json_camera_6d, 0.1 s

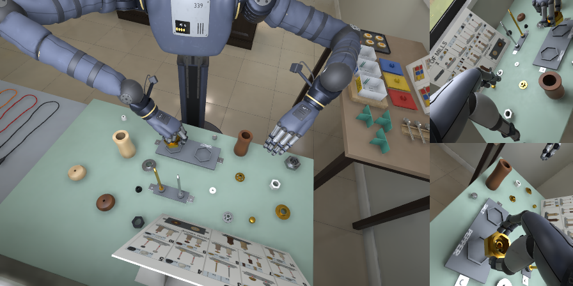R -153 -18 748, -8 56 83, 96 28 -9, 48, tips 15 15 124, 24 79 125, 7 79 125, -10 43 56, -22 42 51. L 205 -20 656, -9 55 83, 75 -51 41, 96, tips 15 12 123, 21 -106 124, 4 -106 125, -13 -107 122, -28 -104 102. Base. Camera 711, 9 -55 -83
{"right": {"position": [-0.153, -0.018, 0.748], "rotation": [0.278, -0.784, 0.555, 0.957, 0.275, -0.090], "gripper": 0.048, "thumb": [0.015, 0.015, 0.124], "index": [0.024, 0.079, 0.125], "middle": [0.007, 0.079, 0.125], "ring": [-0.010, 0.043, 0.056], "little": [-0.022, 0.042, 0.051]}, "left": {"position": [0.205, -0.020, 0.656], "rotation": [-0.652, -0.661, 0.370, 0.753, -0.511, 0.415], "gripper": 0.096, "thumb": [0.015, 0.012, 0.123], "index": [0.021, -0.106, 0.124], "middle": [0.004, -0.106, 0.125], "ring": [-0.013, -0.107, 0.122], "little": [-0.028, -0.104, 0.102]}, "base": [0.000, 0.000, 0.000]}

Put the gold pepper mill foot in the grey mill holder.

{"right": {"position": [-0.154, -0.019, 0.752], "rotation": [0.274, -0.785, 0.556, 0.958, 0.272, -0.089], "gripper": 0.034, "thumb": [0.016, 0.038, 0.120], "index": [0.022, 0.067, 0.123], "middle": [0.006, 0.066, 0.122], "ring": [-0.010, 0.043, 0.056], "little": [-0.022, 0.042, 0.051]}, "left": {"position": [0.205, -0.020, 0.656], "rotation": [-0.652, -0.661, 0.370, 0.753, -0.511, 0.415], "gripper": 0.096, "thumb": [0.015, 0.012, 0.123], "index": [0.021, -0.106, 0.124], "middle": [0.004, -0.106, 0.125], "ring": [-0.013, -0.107, 0.122], "little": [-0.028, -0.104, 0.102]}, "base": [0.000, 0.000, 0.000]}
